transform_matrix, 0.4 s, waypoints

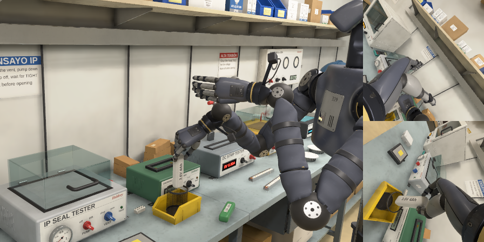R 573 -158 1126, 31 -38 -87, 81 59 3, 18, tips 14 23 124, 15 68 126, 6 45 63, -10 42 56, -22 42 51. L 496 -20 1429, 34 -94 1, -94 -34 -1, 96, tips 15 12 123, 21 -106 124, 4 -106 125, -13 -107 122, -28 -104 102. Camera 678 1099 1568, -8 -97 -23, -100 7 5
right matrix: -0.504 0.806 0.310 0.573 0.712 0.591 -0.379 -0.158 -0.488 0.030 -0.872 1.126; gripper: 0.018; thumb: 0.014 0.023 0.124; index: 0.015 0.068 0.126; middle: 0.006 0.045 0.063; ring: -0.010 0.042 0.056; little: -0.022 0.042 0.051
left matrix: -0.015 -0.942 0.336 0.496 0.007 -0.336 -0.942 -0.020 1.000 -0.012 0.012 1.429; gripper: 0.096; thumb: 0.015 0.012 0.123; index: 0.021 -0.106 0.124; middle: 0.004 -0.106 0.125; ring: -0.013 -0.107 0.122; little: -0.028 -0.104 0.102

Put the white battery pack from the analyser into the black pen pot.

right matrix: -0.502 0.807 0.313 0.572 0.696 0.591 -0.408 -0.160 -0.514 0.013 -0.858 1.063; gripper: 0.003; thumb: 0.015 0.043 0.119; index: 0.017 0.048 0.119; ring: -0.010 0.043 0.056; little: -0.021 0.041 0.052
left matrix: -0.015 -0.942 0.336 0.495 0.008 -0.336 -0.942 -0.020 1.000 -0.012 0.012 1.430
